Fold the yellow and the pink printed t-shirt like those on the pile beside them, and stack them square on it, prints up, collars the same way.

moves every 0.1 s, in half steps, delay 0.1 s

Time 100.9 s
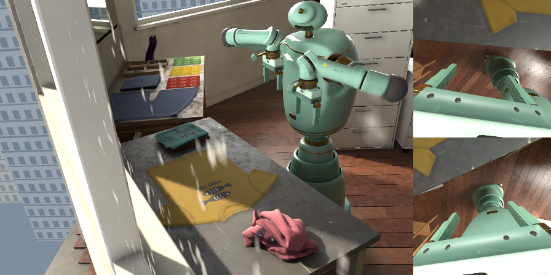C528 R568651640500600500466500594110e524604697 L588658563499600500465499594110e651621532

hold
R478496499498498503500 L486492492498500503500
R442492498496498509500 L461480479496498509500
R416490497494496513500 L444474472494496513500
R411488498494496513500 L442472471494496513500
R412486499495496514500 L443470469495496514500
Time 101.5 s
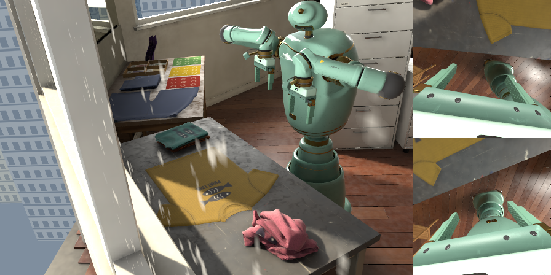C528 R555650639493600496464501593110e523601703 L579654558493600497463500593110e648618532

R414486497494496515500 L442470468494496515500
R413488495492496514500 L442472468492496514500
R412488496492496514500 L442472468492496514500
R414488497494496515500 L442470468492496514500
R414486497494496515500e497502522 L442470468494496515500
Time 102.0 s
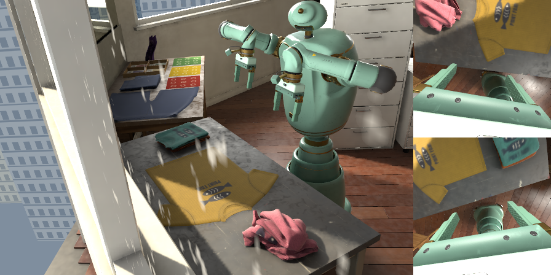C528 R531646639481598491460501592110e522598713 L563646550481598491460500592110e641612532

R414486497492496514500 L442470468494496515500
R412488496492496514500 L440470470492496514500
R412488496494496515500 L440470470492496514500
R412486496494496515500 L442470468494496515500
R415486496492496514500 L444470468494496515500e473482508
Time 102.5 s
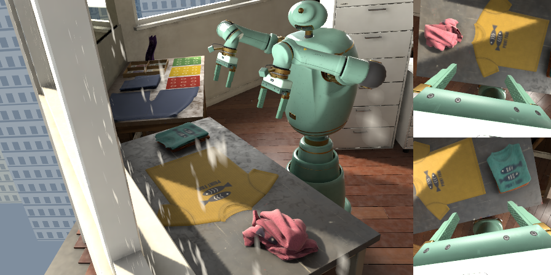C528 R506643638469594484456501590110e522599718 L547638542469594485457500590110e632608533

R415486496492496514500 L443470469492496514500
R412486496494496515500 L442468468491494516500
R412486496494496515500 L442470468492494514500
R436490496495498511500 L459478475495498511500
R472494498 L483488490
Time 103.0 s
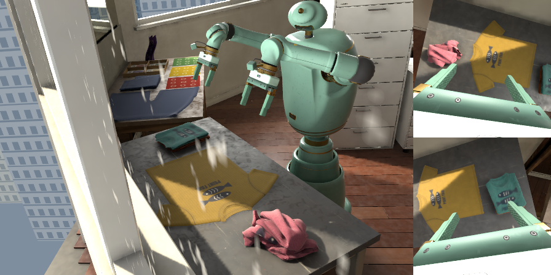C528 R483640637459589478453500588110e521601720 L532630533460589478453500588110e623604535

L498496499
hold
hold
hold
hold
